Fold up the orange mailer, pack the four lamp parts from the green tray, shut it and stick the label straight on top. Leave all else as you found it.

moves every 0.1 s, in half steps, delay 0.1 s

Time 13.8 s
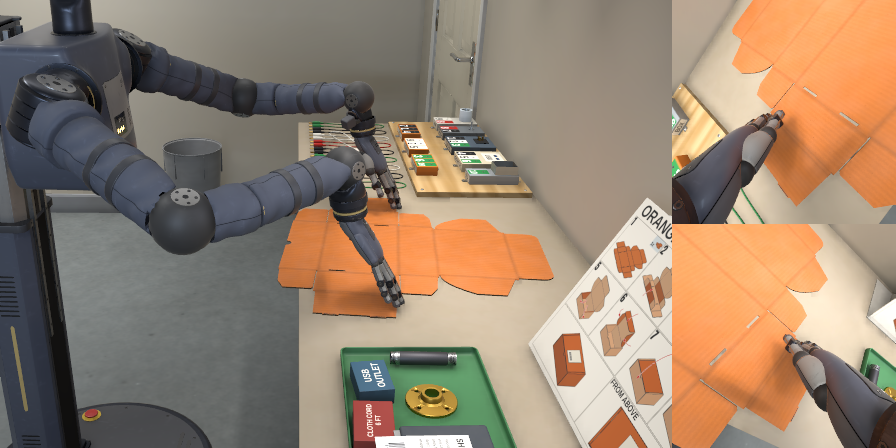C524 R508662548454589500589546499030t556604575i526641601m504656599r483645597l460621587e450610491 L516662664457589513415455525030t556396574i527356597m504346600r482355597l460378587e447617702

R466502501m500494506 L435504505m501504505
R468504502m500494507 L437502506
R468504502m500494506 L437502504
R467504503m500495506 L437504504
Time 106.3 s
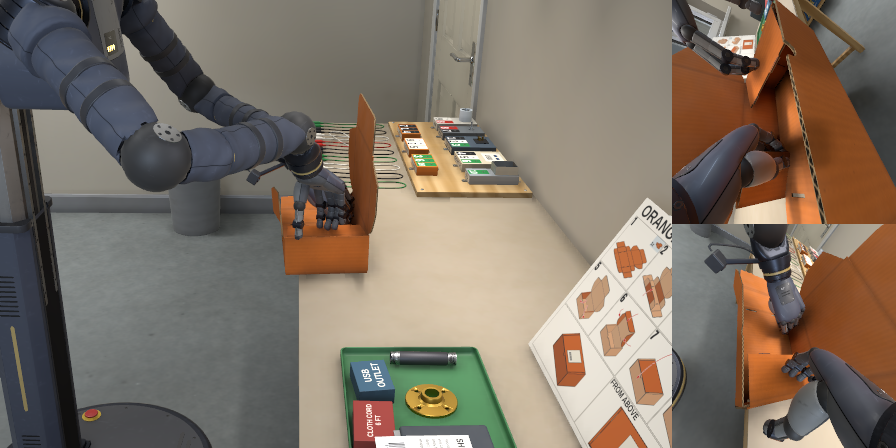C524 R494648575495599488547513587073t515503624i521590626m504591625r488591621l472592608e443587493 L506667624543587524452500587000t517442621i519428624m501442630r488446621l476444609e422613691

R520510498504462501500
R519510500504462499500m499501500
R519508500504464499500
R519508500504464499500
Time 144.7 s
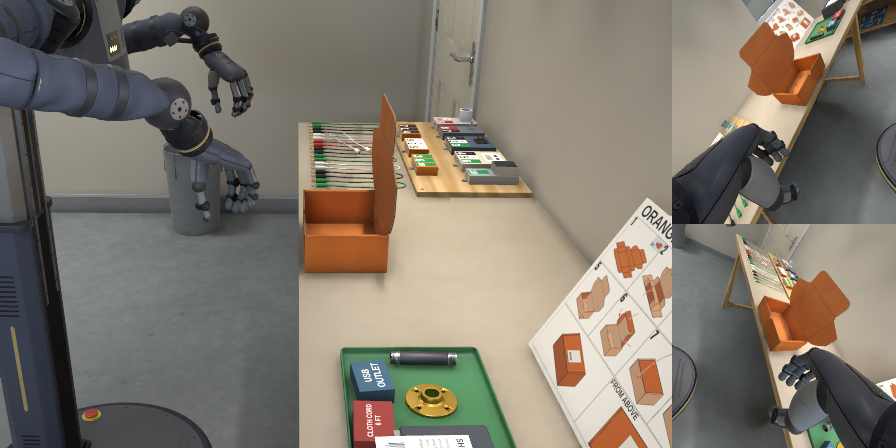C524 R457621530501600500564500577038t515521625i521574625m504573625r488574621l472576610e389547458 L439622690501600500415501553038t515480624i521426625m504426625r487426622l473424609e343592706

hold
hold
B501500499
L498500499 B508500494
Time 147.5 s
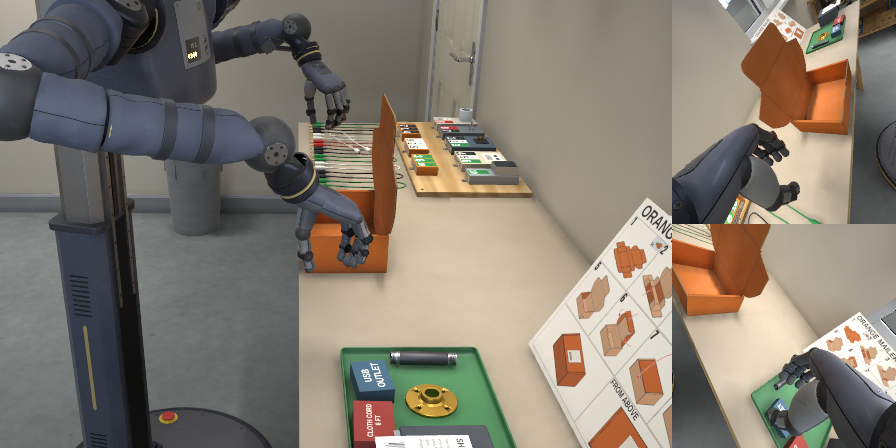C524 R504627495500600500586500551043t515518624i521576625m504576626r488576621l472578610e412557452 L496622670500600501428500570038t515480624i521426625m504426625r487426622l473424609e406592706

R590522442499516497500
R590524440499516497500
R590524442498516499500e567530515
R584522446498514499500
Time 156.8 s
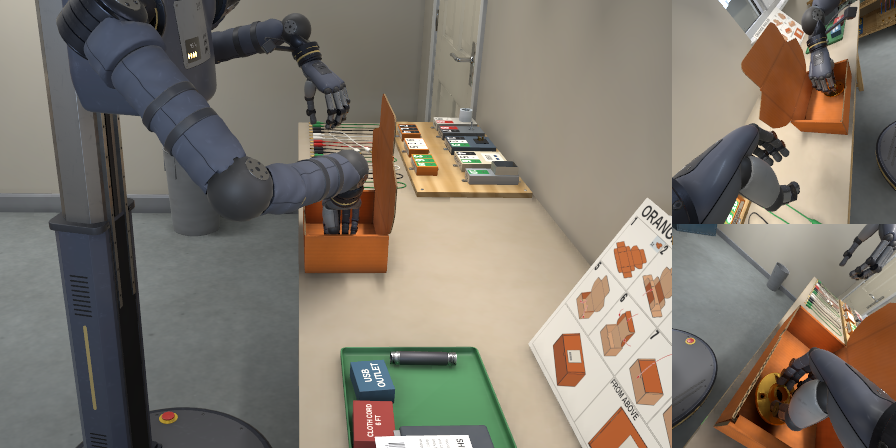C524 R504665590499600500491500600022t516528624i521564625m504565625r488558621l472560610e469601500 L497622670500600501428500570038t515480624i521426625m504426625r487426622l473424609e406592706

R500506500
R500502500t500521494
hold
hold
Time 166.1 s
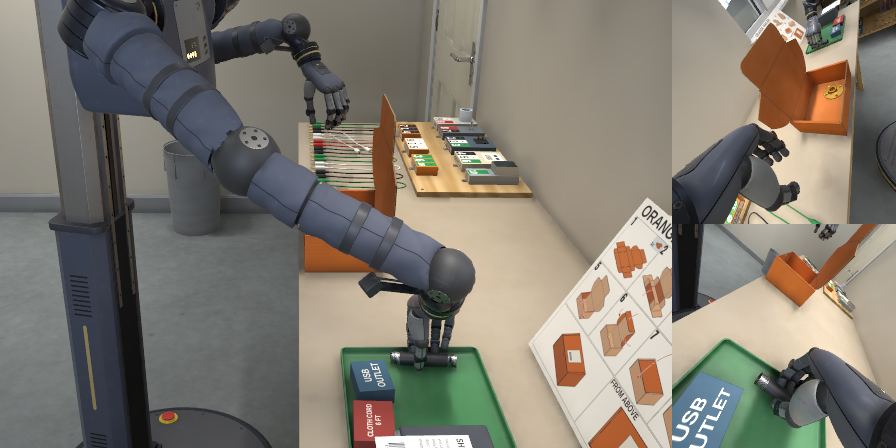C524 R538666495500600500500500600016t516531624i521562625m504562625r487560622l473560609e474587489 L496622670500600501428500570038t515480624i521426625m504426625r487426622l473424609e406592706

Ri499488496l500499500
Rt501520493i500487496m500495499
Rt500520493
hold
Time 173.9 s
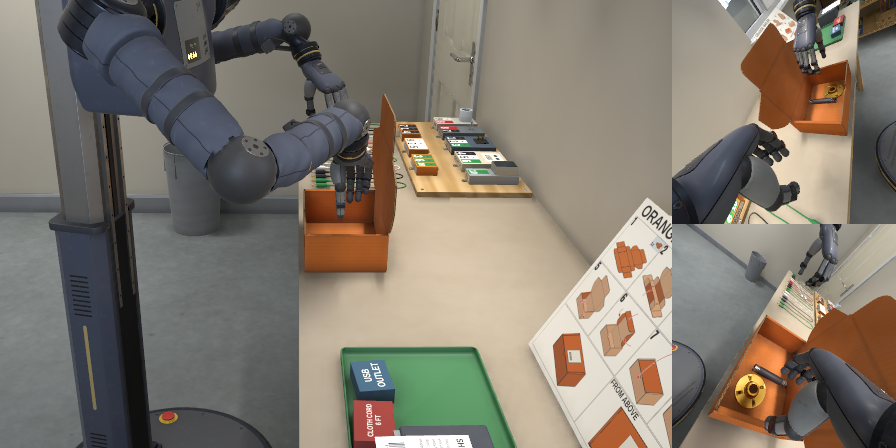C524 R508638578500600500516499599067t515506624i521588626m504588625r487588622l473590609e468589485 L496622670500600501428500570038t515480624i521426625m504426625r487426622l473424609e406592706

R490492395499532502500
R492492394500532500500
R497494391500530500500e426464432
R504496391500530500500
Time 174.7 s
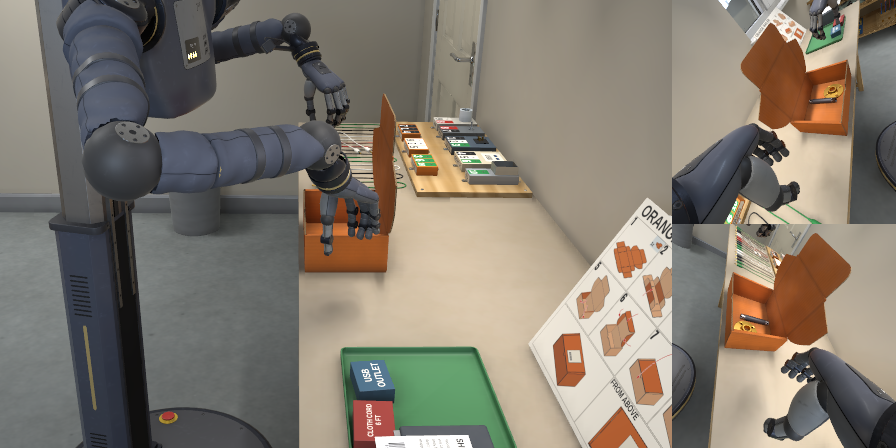C524 R508636534500600501557500582069t515505624i521588626m504589625r487589622l473589609e440578461 L496622670500600501428500570038t515480624i521426625m504426625r487426622l473424609e406592706

R514500393500532500500
R514500391500530500500
R514502391500530500500
R516500393500532500500
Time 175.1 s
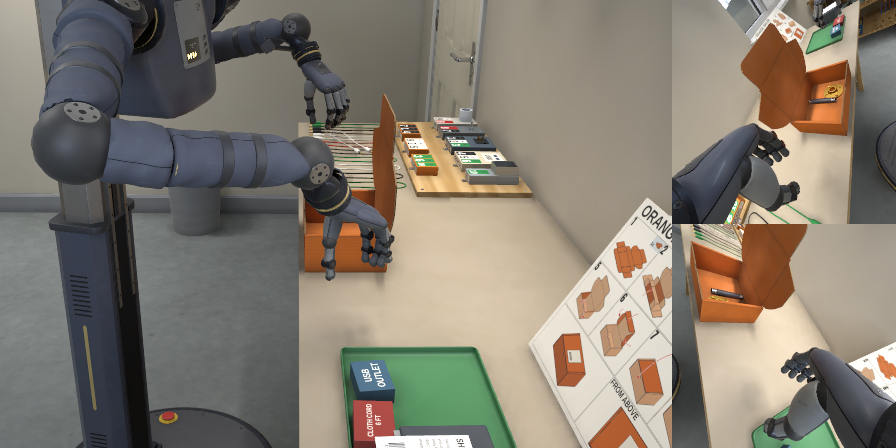C524 R511636511500600501575500566069t515505624i521588626m504589625r487589622l473589609e428571456 L496622670500600501428500570038t515480624i521426625m504426625r487426622l473424609e406592706

R516498393500532500500
R514500393498532499500
R514500393498532499500e483478494
R514500393499530502500
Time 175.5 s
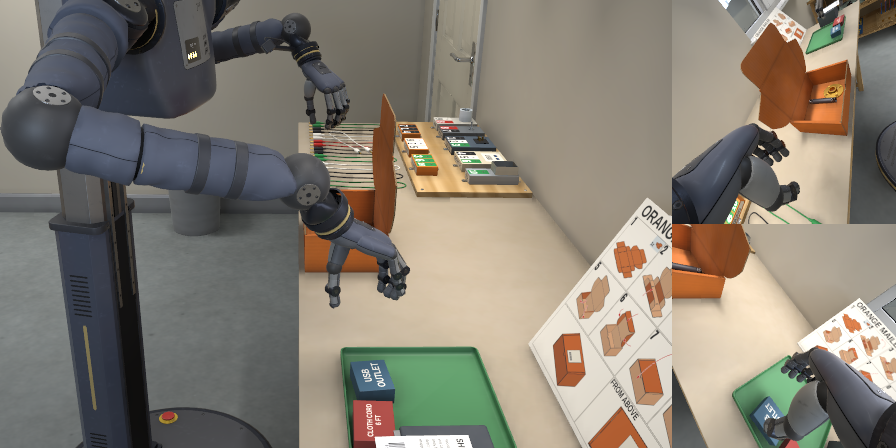C524 R514636487500600500589500546069t515505624i521588626m504589625r487589622l473589609e421566454 L496622670500600501428500570038t515480624i521426625m504426625r487426622l473424609e406592706

R514500393500530500500
R513502394498530499500
R512502409498528499500
R511506425500524500500
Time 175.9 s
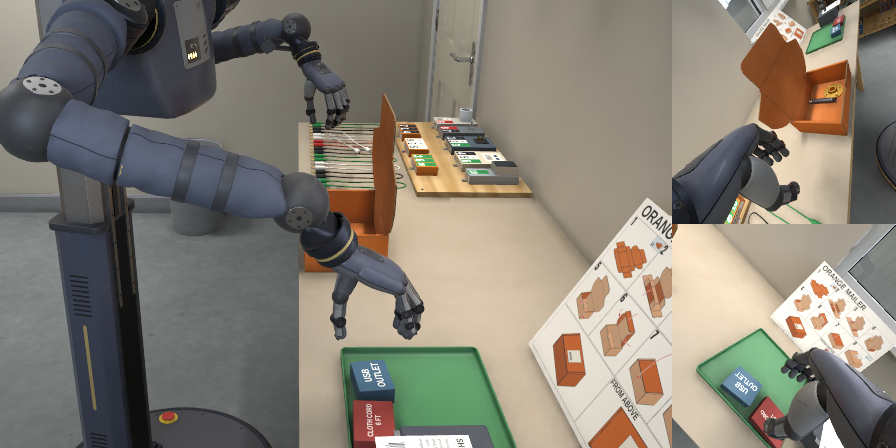C524 R517636464500600500597500525069t515505624i521588626m504589625r487589622l473589609e419563453 L496622670500600501428500570038t515480624i521426625m504426625r487426622l473424609e406592706

R508518446500522500500
R506532464498520499500
R502552482498520499500
R500562494500520500500
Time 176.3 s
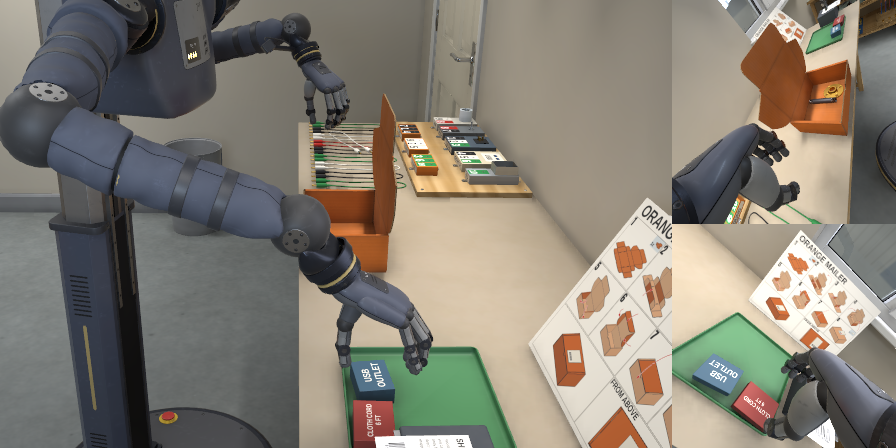C524 R519643453500600500600500507069t515505624i521588626m504589625r487589622l473589609e421566454 L496622670500600501428500570038t515480624i521426625m504426625r487426622l473424609e406592706

R501552498500516500500
R500534500498510499500
R499516502
R499504502500502500500
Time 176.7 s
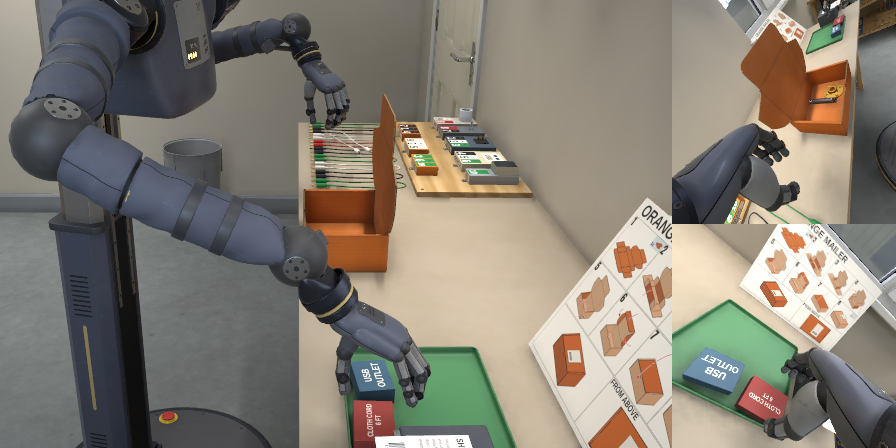C524 R519652453500600500600500499069t515505624i521588626m504589625r487589622l473589609e422569455 L496622670500600501428500570038t515480624i521426625m504426625r487426622l473424609e406592706

R500500500
hold
R501504498
R499522496
R500540494
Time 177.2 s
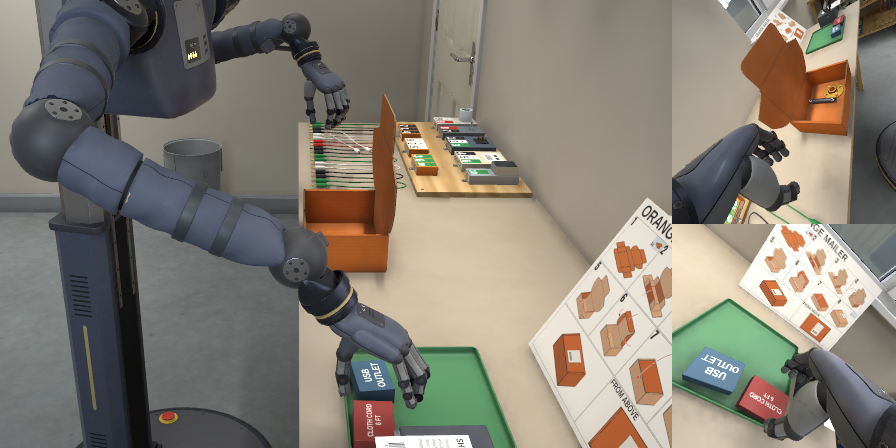C524 R519652453500600500600500498069t515505624i521588626m504589625r487589622l473589609e423570455 L496622670500600501428500570038t515480624i521426625m504426625r487426622l473424609e406592706

R500546494
R499542496e514516507
R500534500e515510505
R500522500e511510504
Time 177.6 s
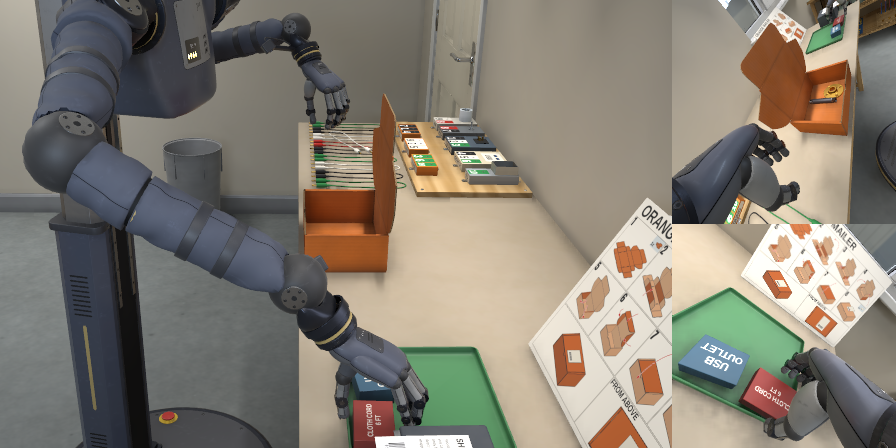C524 R519661452500600500600500498069t515505624i521588626m504589625r487589622l473589609e425574456 L496622670500600501428500570038t515480624i521426625m504426625r487426622l473424609e406592706

R500512500
R500504500
R500500500
hold
Rt500504500i500497500m500496500r500496500l499497500
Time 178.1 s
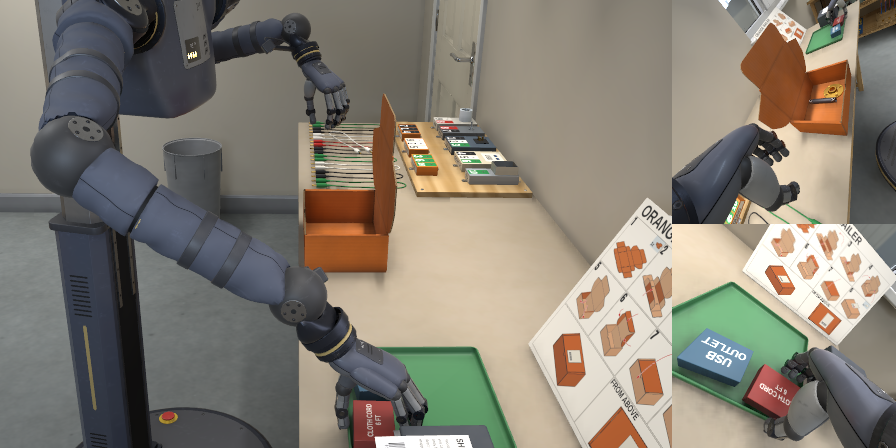C524 R519664452500600500600500498069t515505624i521588626m504589625r487589622l473589609e427575457 L496622670500600501428500570038t515480624i521426625m504426625r487426622l473424609e406592706

Rt500505500m500495500r500495500l499497500
Rt500505500i500497500m500495500r500495500l499498500
Rt500505500i500496500m500495500r500495500l500501499
Rm500495500r500495500l499503498
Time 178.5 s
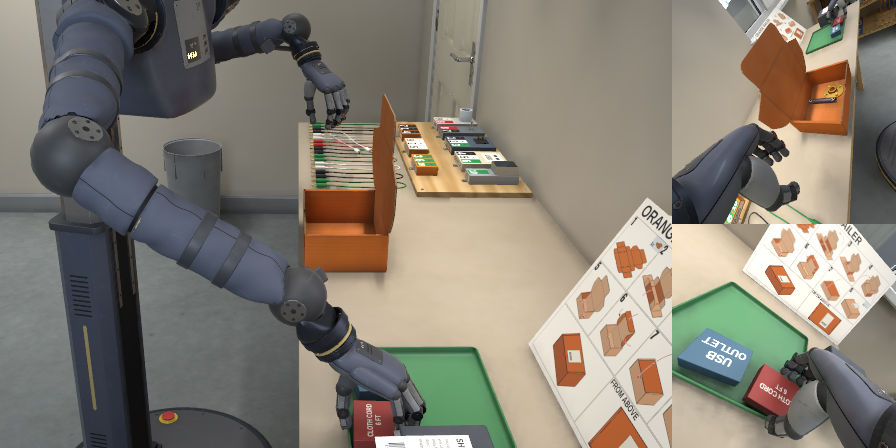C524 R519664452500600500600500498059t515510624i521585626m504583625r487583622l473582611e427575457 L496622670500600501428500570038t515480624i521426625m504426625r487426622l473424609e406592706

Rt500504500i500496500m500495500r500495500l499503498
Rt500504500i500496500m500495500r500495500l499508498
Rt500499500i500496500m500499500r500495500
Ri500495500m500501500r500499500
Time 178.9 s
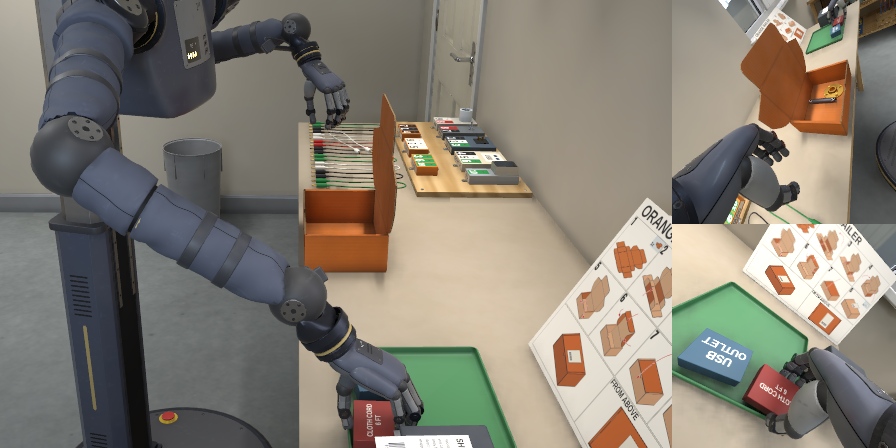C524 R519664452500600500600500498053t515511624i521580626m504579625r487579622l473586610e427575457 L496622670500600501428500570038t515480624i521426625m504426625r487426622l473424609e406592706

Ri500495500r500501500
Rt500501500i500497500
Rt500506500m500498500r500499500
Rt500511499i500496499m500496499
Rt501514499i500494499m500496499
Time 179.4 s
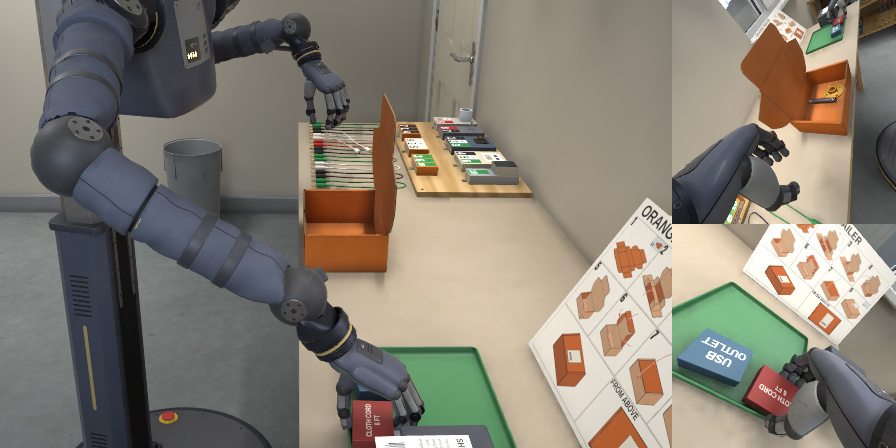C524 R519664452500600500600500498053t515510624i521577626m504579625r487578622l472590609e427575457 L496622670500600501428500570038t515480624i521426625m504426625r487426622l473424609e406592706

Rr500498500
Ri499492499m500496500
hold
hold
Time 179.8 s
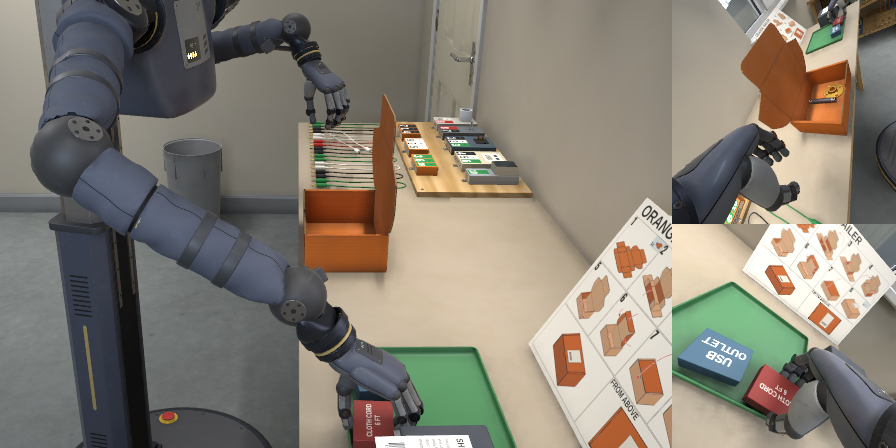C524 R519664452500600500600500498051t515512624i521577626m504578625r487578622l472590609e427575457 L496622670500600501428500570038t515480624i521426625m504426625r487426622l473424609e406592706

R500472500i500493499
R500442500500498500500
R501418498498488499500
R499408502500480500500
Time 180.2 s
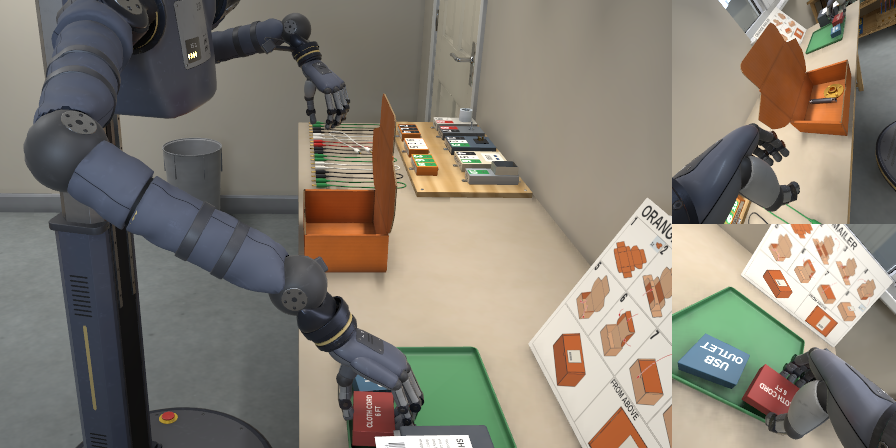C524 R519656452500600500600500500051t516512624i521577626m504577626r487577622l472590609e424570455 L496622670500600501428500570038t515480624i521426625m504426625r487426622l473424609e406592706

R499416510500478500500
R499432516500478500500
R496452530501478503500
R495466545502480501500
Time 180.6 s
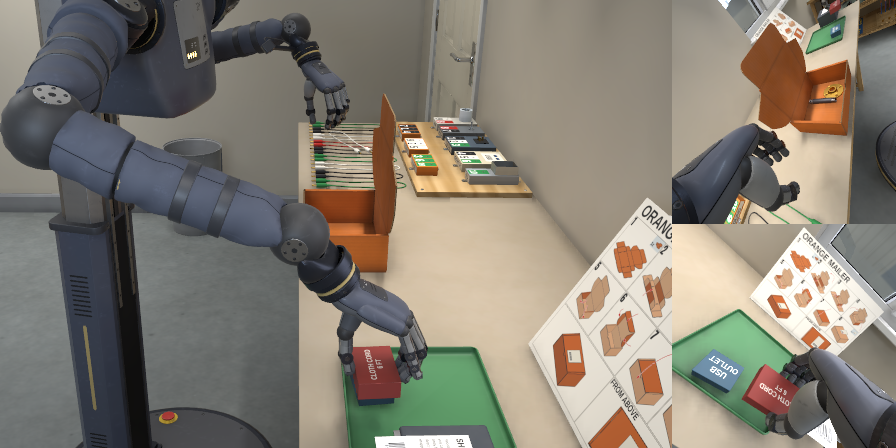C524 R519640454500600499599500516051t516512624i521577626m504577626r487577622l472590609e420565453 L496622670500600501428500570038t515480624i521426625m504426625r487426622l473424609e406592706

R491482569500478500500
R489492587500476500500
R486500601500474500500
R486500607500472500500t499513499r500498500
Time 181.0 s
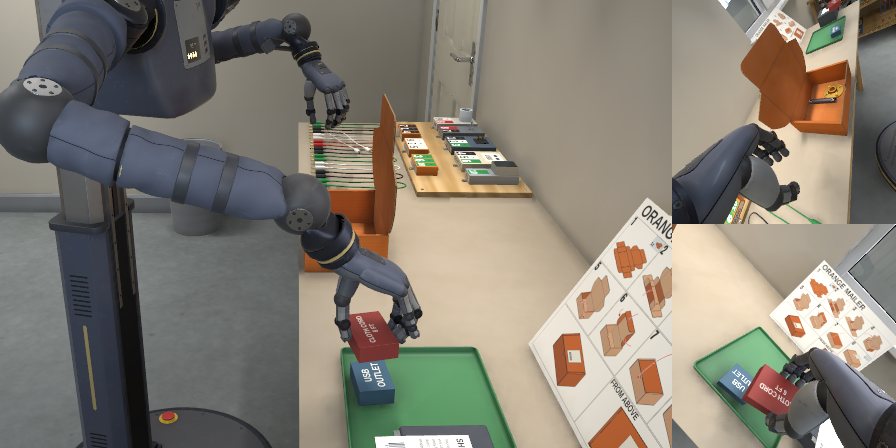C524 R517636470500600499594500533051t516512624i521577626m504577626r487577622l472590609e419564453 L496622670500600501428500570038t515480624i521426625m504426625r487426622l473424609e406592706

R486500607502472501500
R486500607502472501500e520508503
R486500609500472500500
R486498609500472500500
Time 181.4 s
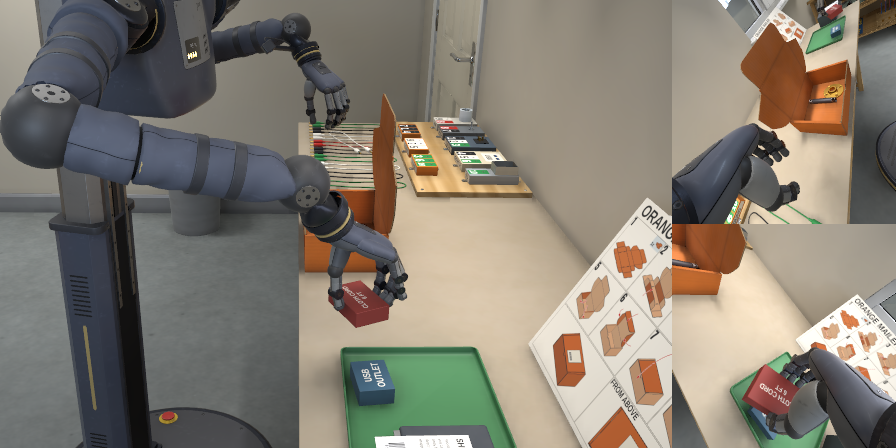C524 R513636494500600500585500552050t515512624i521577626m504577626r487577622l472590609e423566454 L496622670500600501428500570038t515480624i521426625m504426625r487426622l473424609e406592706

R486500609502472501500
R486500607502472501500
R486500607500472500500
R486500607500472500500
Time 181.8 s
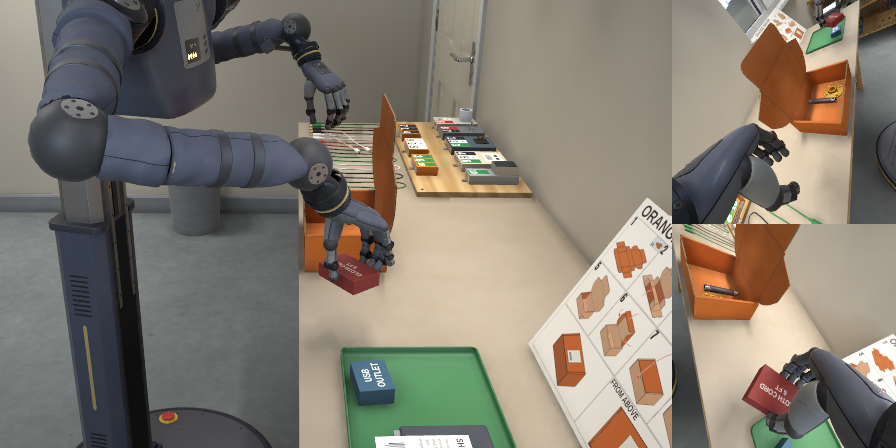C524 R511636515500600500574500567050t515512624i521577626m504577626r487577622l472590609e429571456 L496622670500600501428500570038t515480624i521426625m504426625r487426622l473424609e406592706

R486498607500472500500
R486498607502472501500
R486500609502472501500e564530535
R488500608500472500500
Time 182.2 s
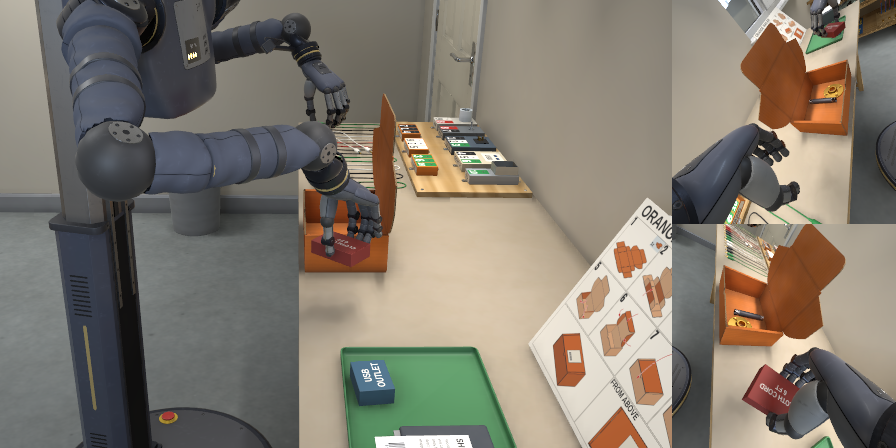C524 R507636541500600500556500583050t515512624i521577626m504577626r487577622l472590609e444580463 L496622670500600501428500570038t515480624i521426625m504426625r487426622l473424609e406592706

R490498609500472500500
R495498608500472500500
R498500609500472500500
R501500608500472500500
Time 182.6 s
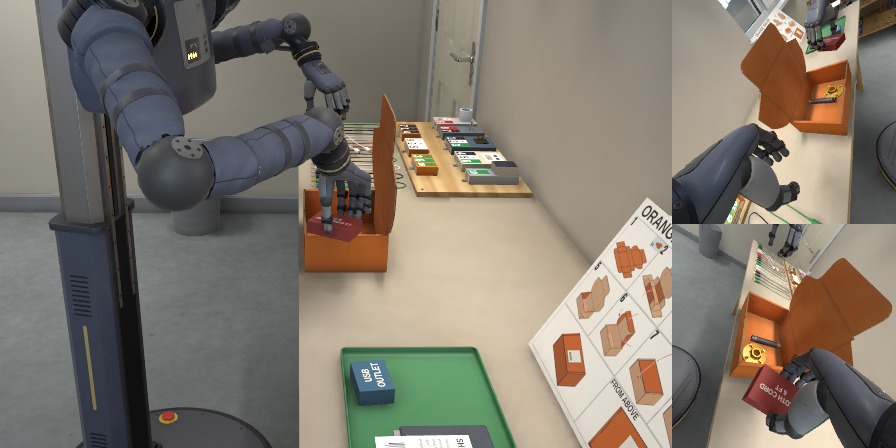C524 R506636562500600500540500592050t515512624i521577626m504577626r487577622l472590609e455585472 L496622670500600501428500570038t515480624i521426625m504426625r487426622l473424609e406592706

R503498609502472501500
R503498609503472499500
R503500609501472498500
R503498607500472500500
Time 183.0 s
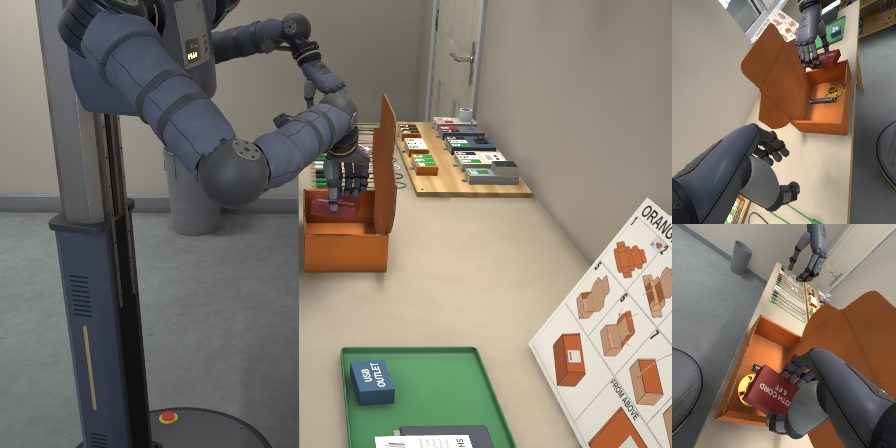C524 R506637588500600500517500599050t515512624i521577626m504577626r487577622l472590609e474591494 L496622670500600501428500570038t515480624i521426625m504426625r487426622l473424609e406592706

R504498605500474500500e554496595
R502500598500474500500
R501502577503478499500
R501510553503484499500
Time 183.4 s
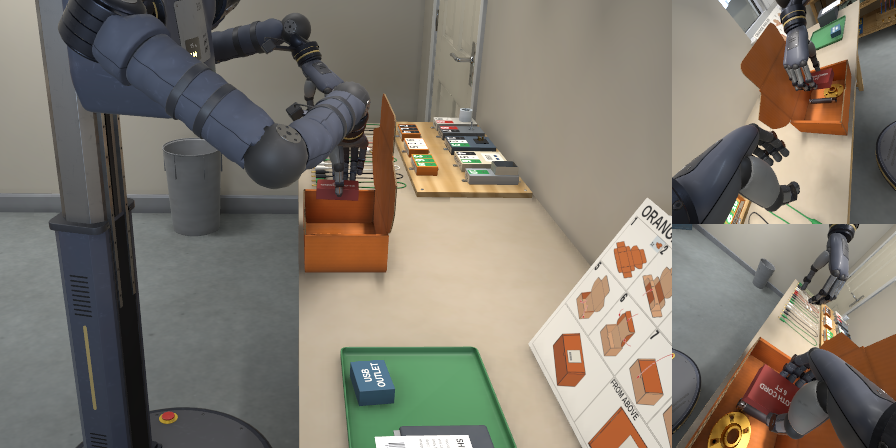C524 R507637608500600499499501600050t515512624i521577626m504577626r487577622l472590609e483590510 L496622670500600501428500570038t515480624i521426625m504426625r487426622l473424609e406592706

R502524532
R500540517500498500500
R500558506
R500570500
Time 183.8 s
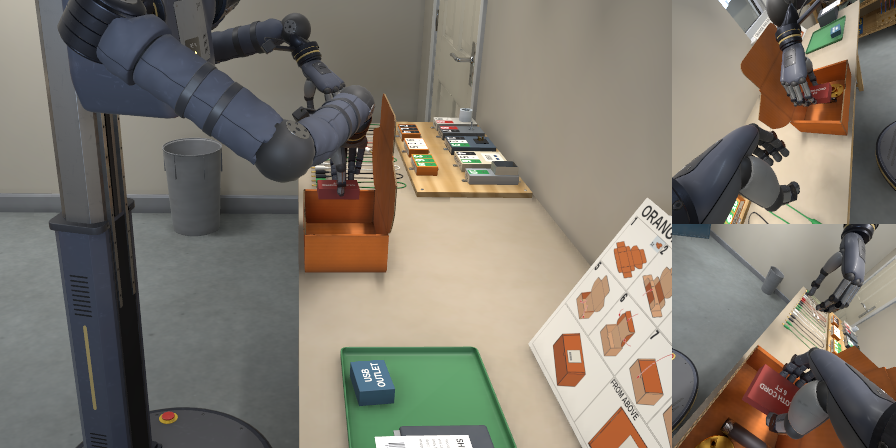C524 R507642617500600500491500600050t515512624i521577626m504577626r487577622l472590609e484593519 L496622670500600501428500570038t515480624i521426625m504426625r487426622l473424609e406592706

R498574499
R500568500
R501554498
R499540497
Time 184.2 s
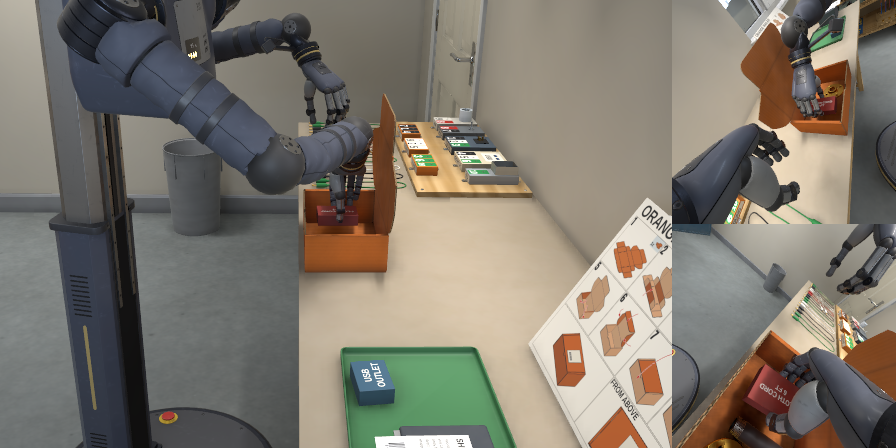C524 R507659617500600500491500600050t515512624i521577626m504577626r487577622l472590609e479600522 L496622670500600501428500570038t515480624i521426625m504426625r487426622l473424609e406592706

R498528499
R500518500
R500508500
hold
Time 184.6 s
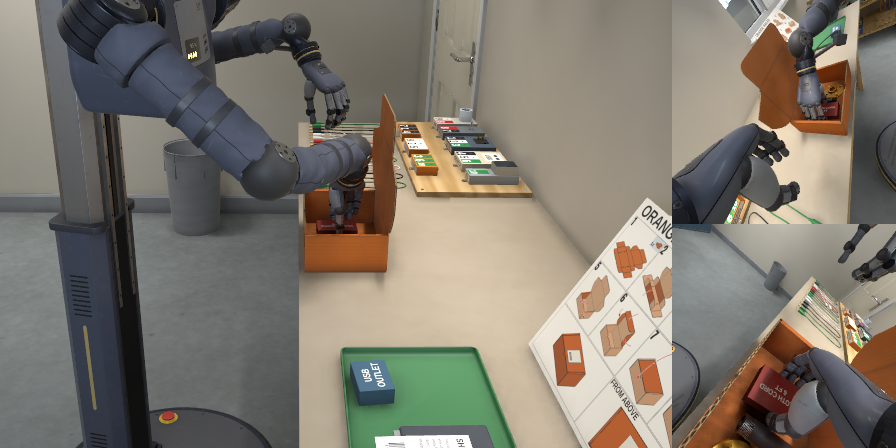C524 R507664617500600500491500600050t515512624i521577626m504577626r487577622l472590609e478602523 L496622670500600501428500570038t515480624i521426625m504426625r487426622l473424609e406592706

hold
Rt500506500i500497500m500498500r500499500
Rt501500500i500499500m500499500r500500501
Rt500499500i500502500m500502500r500502500l500501499
Rt500498500i500503500m500503500r500503500l500503499
Rt500497500i500504500m500504500r500504499l500504498
Rt500496500i500506500m500506500r500507500l500505498
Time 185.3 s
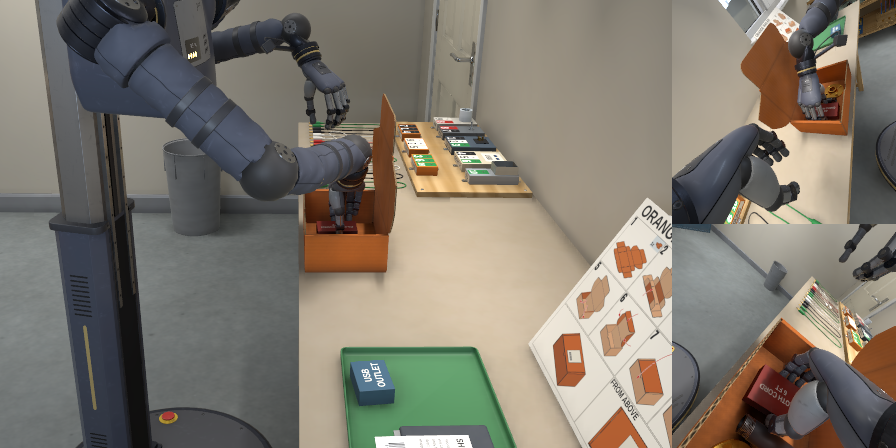C524 R507664617500600500491500600056t515509625i521580626m504580626r487580622l473591608e478602523 L496622670500600501428500570038t515480624i521426625m504426625r487426622l473424609e406592706

Rr500505500l500502499
Rt500498500l499500500
Rl499498501
Rl499500500
Rl500498500
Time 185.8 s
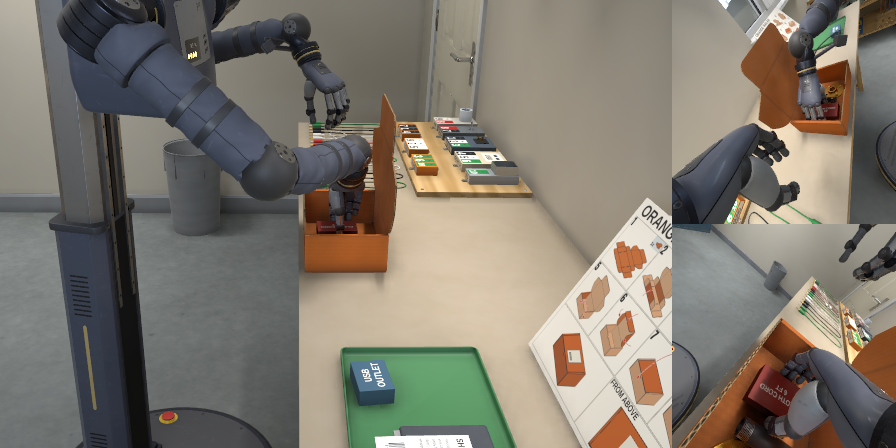C524 R507664617500600500491500600063t515507625i521585626m504585626r487585622l472589609e478602523 L496622670500600501428500570038t515480624i521426625m504426625r487426622l473424609e406592706

hold
R500486500
R500464500l500499500e514482490
R500438500t500501500e520472486
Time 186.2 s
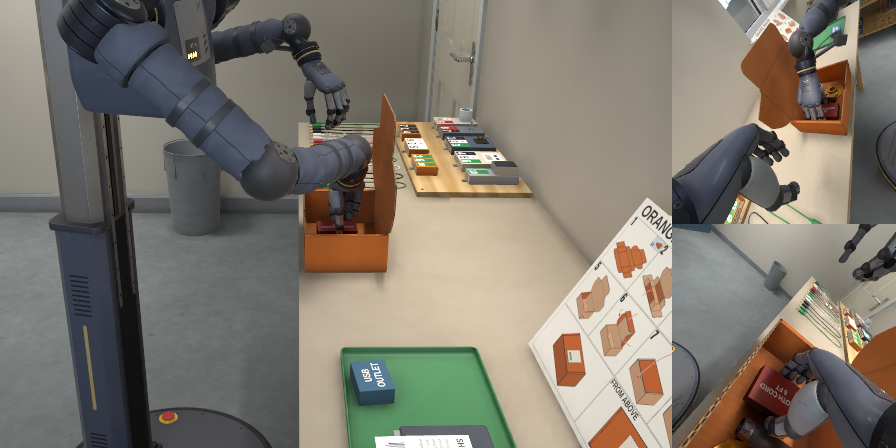C524 R507662617500600500491500600064t515506625i521585626m504585626r487585622l474584611e479600522 L496622670500600501428500570038t515480624i521426625m504426625r487426622l473424609e406592706

R501418498t500502500l499504498e522466484
R501414498
R500424500
R500448500t500501500
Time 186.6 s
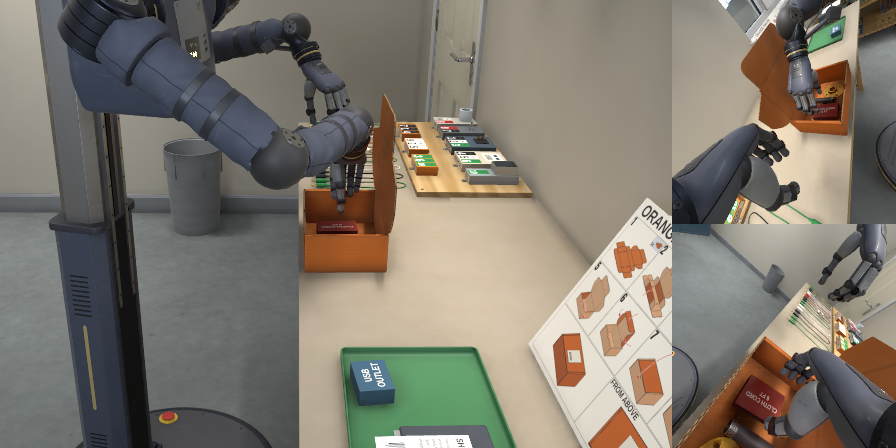C524 R507646617500600500491500600062t515508625i521585626m504585626r487585622l474583611e483593519 L496622670500600501428500570038t515480624i521426625m504426625r487426622l473424609e406592706

R500476500
hold
hold
R499498466500510500500t500498500i500503500m500503500r500503499l499505499
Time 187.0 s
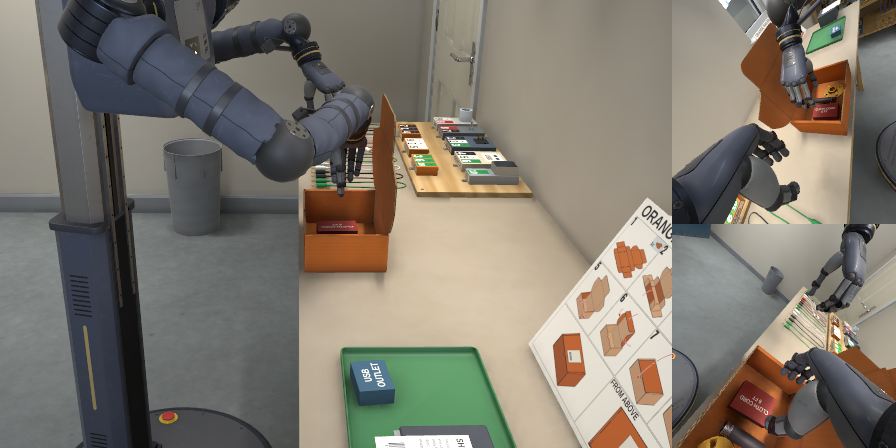C524 R507641617500600500491500600062t515508625i521585626m504585626r487585622l474583611e484592519 L496622670500600501428500570038t515480624i521426625m504426625r487426622l473424609e406592706

R497494429500520500500
R497494404500526500500l499505498
R496492395500528500500
R495492391500530500500l500502499
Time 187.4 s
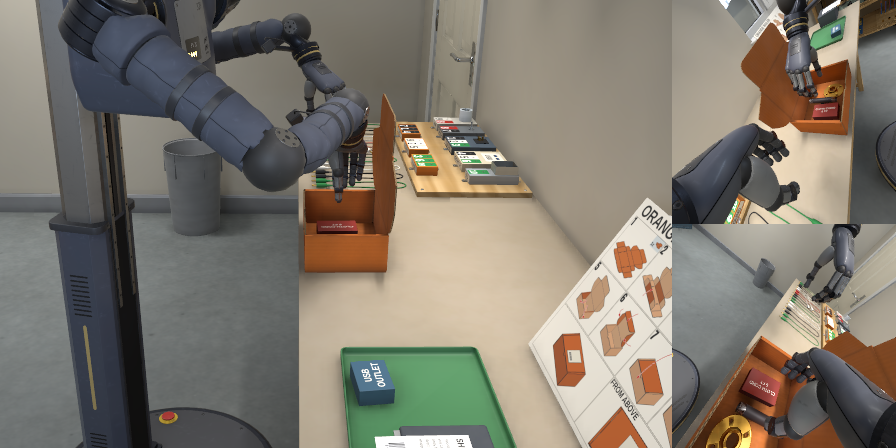C524 R507640604500600500504500600066t515507625i521587626m504588626r487588621l473588610e480592506 L496622670500600500428500570038t515480624i521426625m504426625r487426622l473424609e406592706

R495494392500532500500e445486403
R497494393499532502500
R497492391499530502500
R497492391500530500500
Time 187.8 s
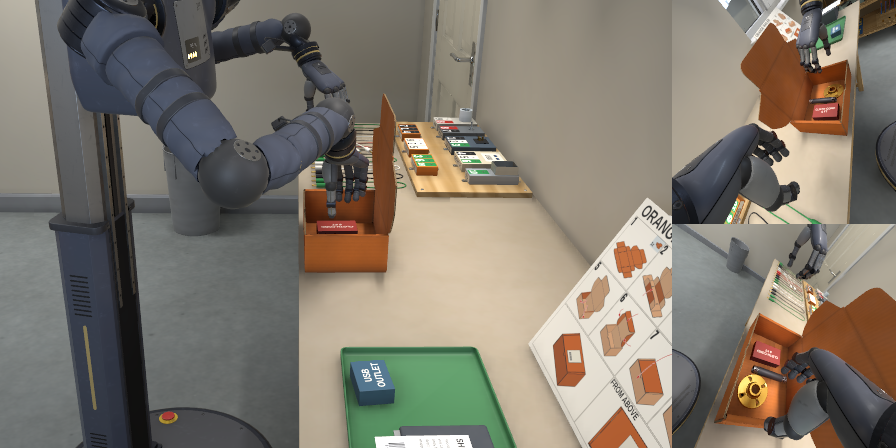C524 R506638581500600500527500596066t515506625i521587626m504588626r487588621l473586610e467590485 L496622670500600500428500570038t515480624i521426625m504426625r487426622l473424609e406592706

R499494392500530500500
R505496392500532500500
R509498393497532501500
R514498393497530501500
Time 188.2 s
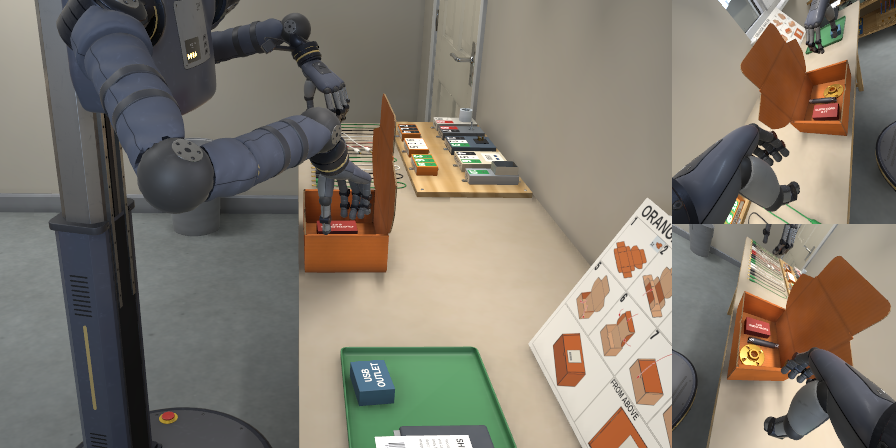C524 R506637557500600500549499587066t515506625i521587626m504588626r487588621l473586610e451585469 L496622670500600501428500570038t515480624i521426625m504426625r487426622l473424609e406592706

R517500394500530500500
R518500392500532500500
R520500393500532500500
R520500393500530500500
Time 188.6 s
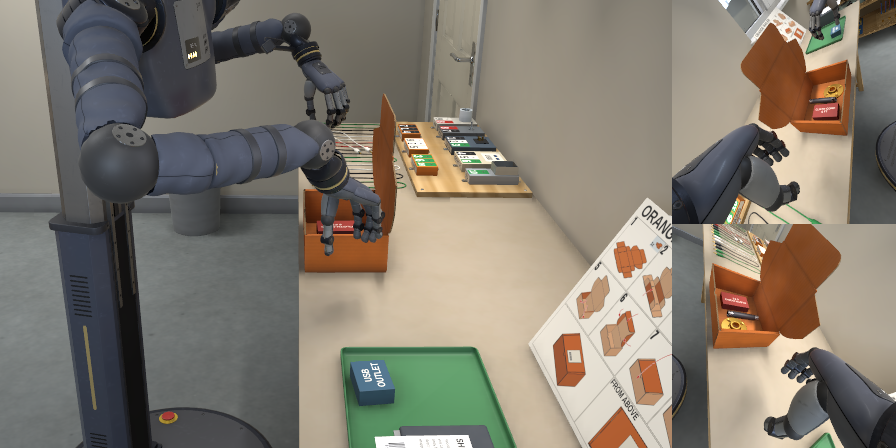C524 R510636531500600500570500571066t515506625i521587626m504588626r487588621l473586610e434576459 L496622670500600501428500570038t515480624i521426625m504426625r487426622l473424609e406592706

R520500393500530500500
R518500392500530500500e463466483
R519500395498532499500e471466486
R519500395498532499500e474476491
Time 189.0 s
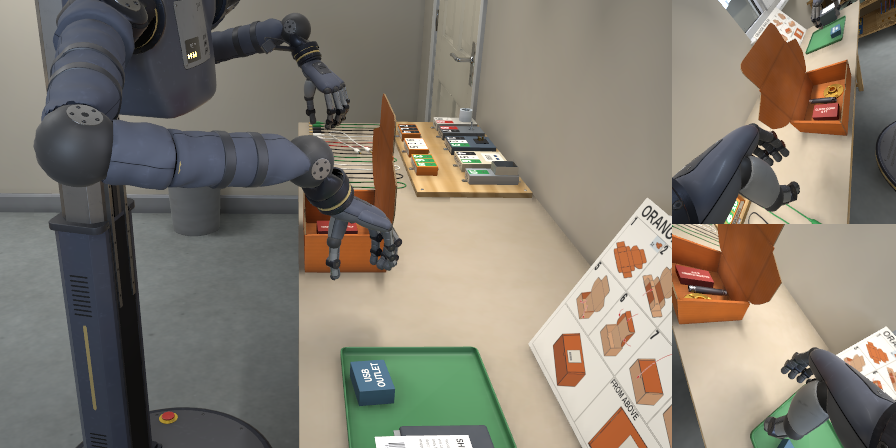C524 R514636510500600500583500556066t515506625i521587626m504588626r487588621l473586610e428571455 L496622670500600501428500570038t515480624i521426625m504426625r487426622l473424609e406592706

R519500396500530500500
R515502406500526500500
R515506420500524500500
R511516444500522500500
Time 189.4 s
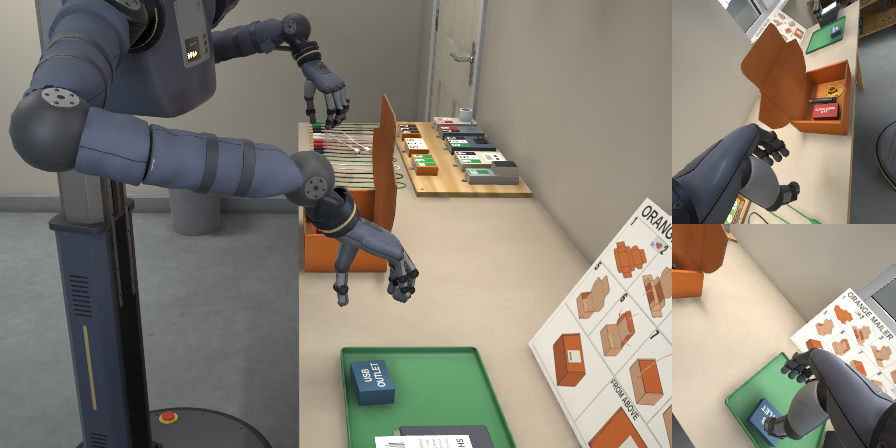C524 R518637486500600500594500534066t515506625i521587626m504588626r487588621l473586610e422566454 L496622670500600501428500570038t515480624i521426625m504426625r487426622l473424609e406592706

R507530462497520501500
R505548480498520499500
R503560492500520500500
R501554498500516500500
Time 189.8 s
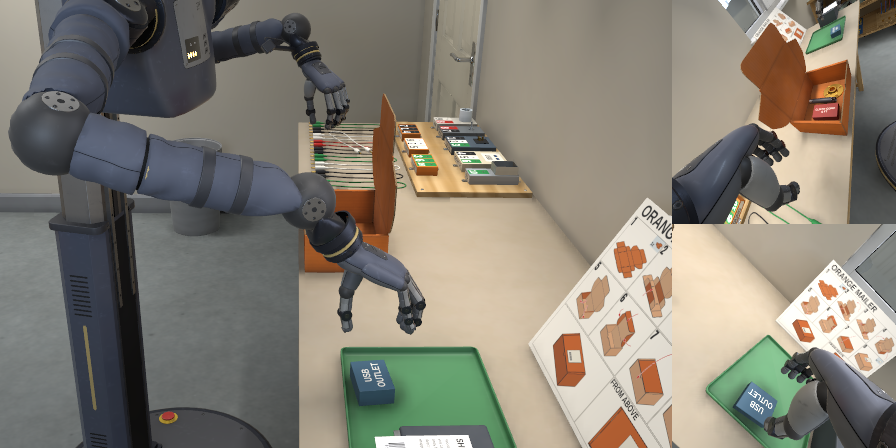C524 R519643479500600500598500521066t515506625i521587626m504588626r487588621l473586610e423568454 L496622670500600501428500570038t515480624i521426625m504426625r487426622l473424609e406592706

R500536500498510499500
R500518500
hold
R500500500500500500500
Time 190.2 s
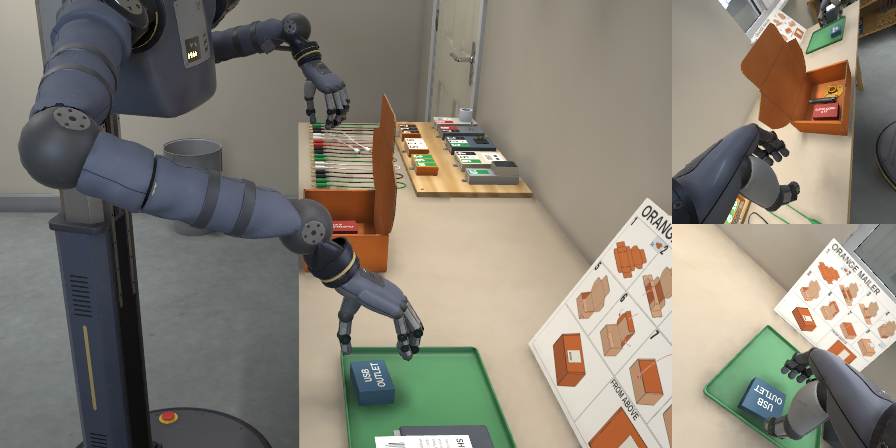C524 R520652478500600500599500512066t515506625i521587626m504588626r487588621l473586610e424573456 L496622670500600501428500570038t515480624i521426625m504426625r487426622l473424609e406592706

hold
R498502499
R497520497500498500500
R496540494500494500500
R498546495
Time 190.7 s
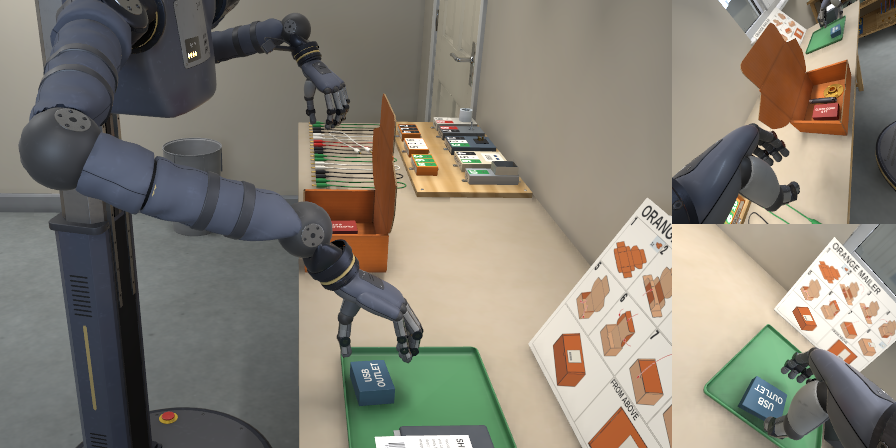C524 R519654478500600500599500513066t515506625i521587626m504588626r487588621l473586610e425574456 L496622670500600501428500570038t515480624i521426625m504426625r487426622l473424609e406592706

R499542497
R500534500
R498524499
R500510500
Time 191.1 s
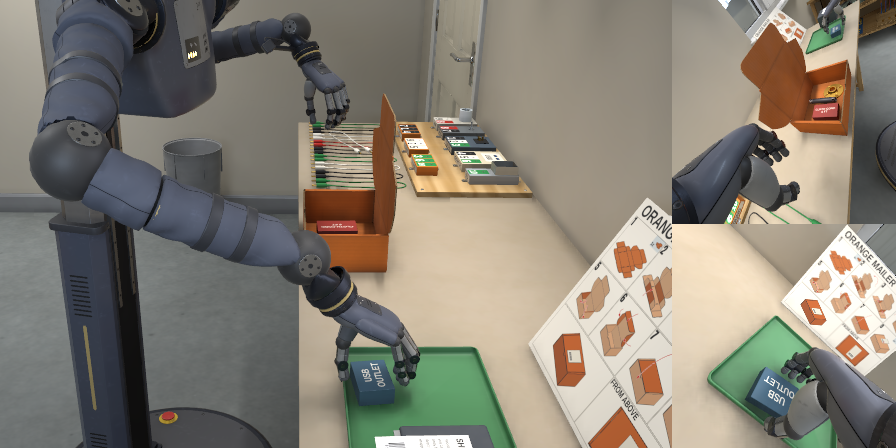C524 R519663477500600500599500515066t515506625i521587626m504588626r487588621l473586610e426578458 L496622670500600501428500570038t515480624i521426625m504426625r487426622l473424609e406592706

R500504500
hold
hold
Rt500504500i500497500m500496500r500495500l499501499
Ri500496500m500495500r500494500l499500499
